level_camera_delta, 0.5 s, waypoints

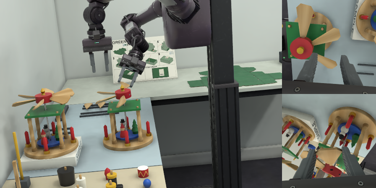R -107 437 1830, -37 67 -64, 88 48 0, 46. L -189 326 1628, 0 100 0, -100 0 -2, 40. Base. Camera 649, -2 26 96, 100 9 0

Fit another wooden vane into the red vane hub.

R500498478500501503489 L500500500500500500500 B500500500
